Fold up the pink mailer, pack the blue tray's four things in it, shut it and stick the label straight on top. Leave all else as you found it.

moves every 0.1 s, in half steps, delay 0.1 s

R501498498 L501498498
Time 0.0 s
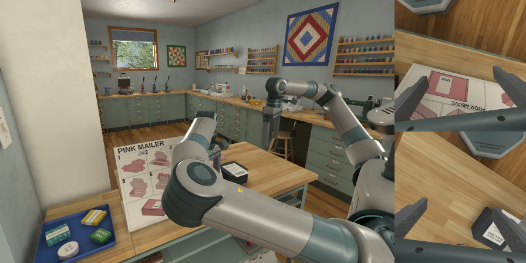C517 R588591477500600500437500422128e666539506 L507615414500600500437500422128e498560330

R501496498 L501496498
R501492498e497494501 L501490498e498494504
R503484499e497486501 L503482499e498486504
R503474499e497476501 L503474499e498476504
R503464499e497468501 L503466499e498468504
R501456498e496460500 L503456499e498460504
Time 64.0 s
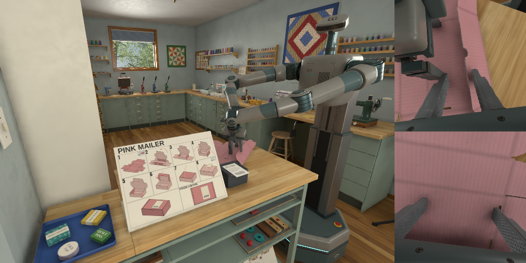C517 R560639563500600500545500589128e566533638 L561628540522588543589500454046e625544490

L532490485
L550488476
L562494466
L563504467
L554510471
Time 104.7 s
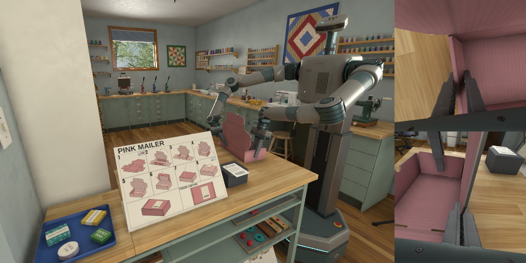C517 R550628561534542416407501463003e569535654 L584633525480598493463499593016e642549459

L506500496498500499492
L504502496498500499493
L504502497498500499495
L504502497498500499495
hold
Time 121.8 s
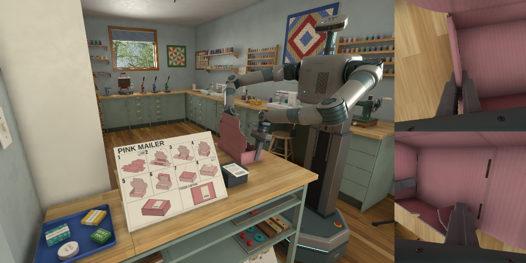C517 R572635565522579443472562574000e575532671 L584636520481598492463500593008e644549457

R474482489504500520500
R453472486505500531500
R436464489506502537500e483450480
R424468518511502528500e494462499
R418476553515502514500e504476515
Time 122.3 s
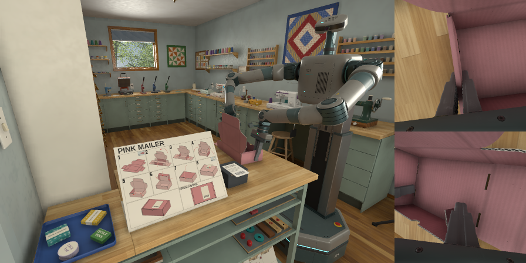C517 R563631564509583445462554575000e573524669 L584636520481598492463500593008e644549457

R416488584518502500500
R419494596516502490500
R420496599513500482500
R421496593509500478500
R419494560503500479500
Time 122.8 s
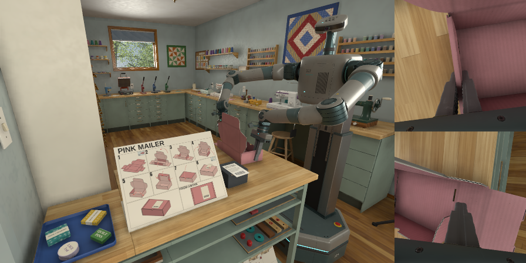C517 R546629580510588454464546581000e575524674 L584636520481598492463500593008e644549457

R415494523496500485500
R414496489492500489500
R417498466490500493500
R447502436487500496500
R484504419482500496500
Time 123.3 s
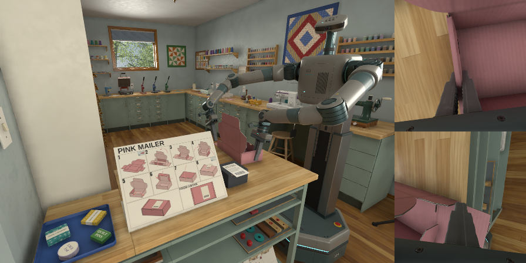C517 R528629582520585452469552579000e572532663 L584636520481598492463500593008e644549457

R526502439482500496500
R552498476481502497500
R571496506483502503500
R581494513484500510500e534498577
R582494500485500517500e532488571
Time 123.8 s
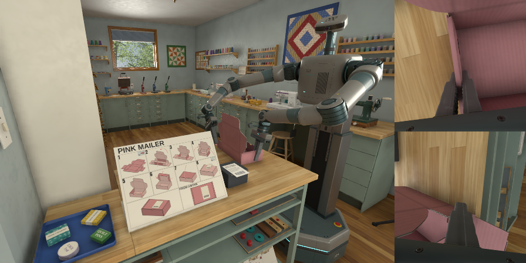C517 R534630575521578442470562573000e575535669 L584636520481598492463500593008e644549457

R581494484488500525500e525486557
R576496464489500528500e517488537
R567494450489500532500e505486516
R552496434488500534500
R535494424489500535500
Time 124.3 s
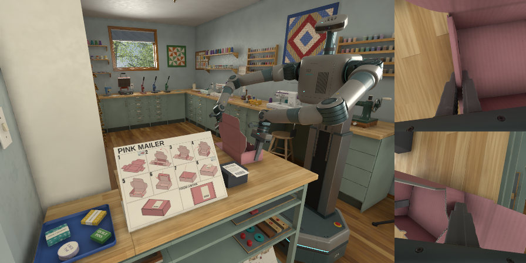C517 R549630570506576435459561568000e578531677 L584636520481598492463500593008e644549457

R515494420489498530500e465476440
R500494427492498525500e470490443
R496494449e482504460
R501496471496500507500e491506478
hold
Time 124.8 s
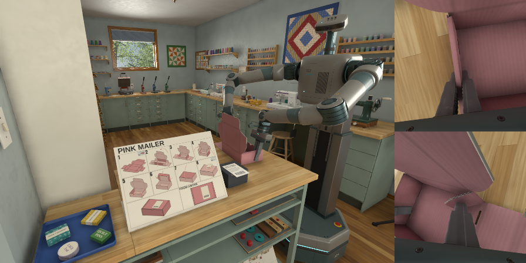C517 R550629557494572431448557564000e573528668 L584636520480598492462500592008e644549457

hold
hold
R506494496
R515478501504500497500e503496508
R525458508510502494500e509492522
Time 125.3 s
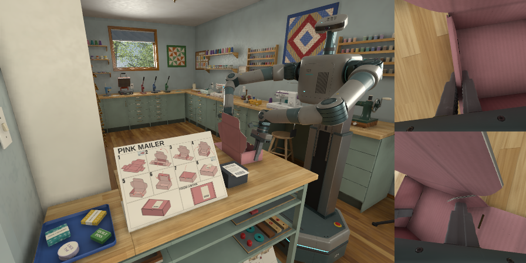C517 R551629557493572431448557564000e573528669 L584636520481598492462500593008e644549457

R535436519516506490500
R538424536523508489500 L504498500500502500500
R525436563533512492500
R507458590540514495500e508442529 L503498499
R493478610544516497500
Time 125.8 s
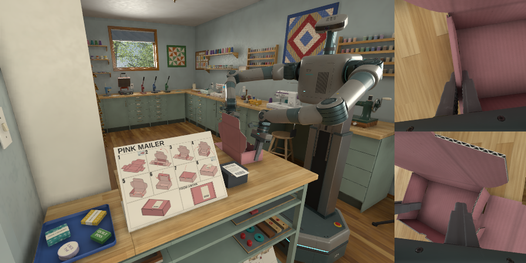C517 R555617566494583444455548576000e576521676 L584636520481598492463500593008e644549457

R484488619545516500500
R484492610540516500500
R485494593536514500500
R492496561
R496496531
